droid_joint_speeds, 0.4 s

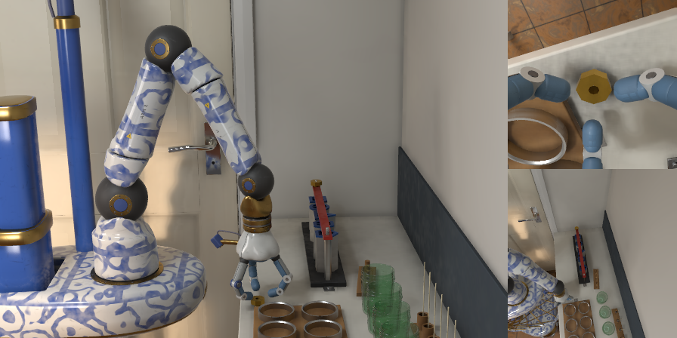R joints -7 15 -23 138 11 29 -68, 350 -79 23, 0 -1 -100, 74 68 -1, 39, tips 0 -28 132, 24 14 133, -24 14 132. Torso joints 463. Base. Camera 361 -1640 720, -1 97 -26, 100 0 -3

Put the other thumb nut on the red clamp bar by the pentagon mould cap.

[0.00, 0.02, 0.01, 0.00, 0.01, -0.02, 0.00, 0.73, 0.000, 0.000, 0.000, 0.000, 0.000, 0.000, 0.000, 0.000, 0.000, 0.000, 0.000, 0.000, 0.000]
